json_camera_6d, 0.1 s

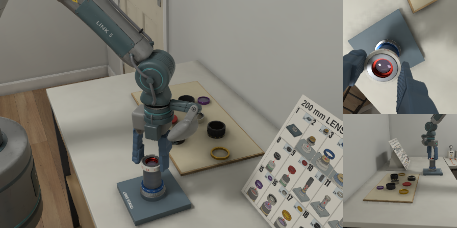R -23 122 999, 4 86 51, 92 17 -35, 54. Base. Camera 757, 0 -85 -53
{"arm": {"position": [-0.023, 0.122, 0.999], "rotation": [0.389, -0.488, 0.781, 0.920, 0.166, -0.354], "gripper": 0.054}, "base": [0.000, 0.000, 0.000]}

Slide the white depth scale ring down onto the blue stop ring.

{"arm": {"position": [-0.022, 0.135, 1.008], "rotation": [0.390, -0.490, 0.779, 0.920, 0.166, -0.356], "gripper": 0.041}, "base": [0.000, 0.000, 0.000]}
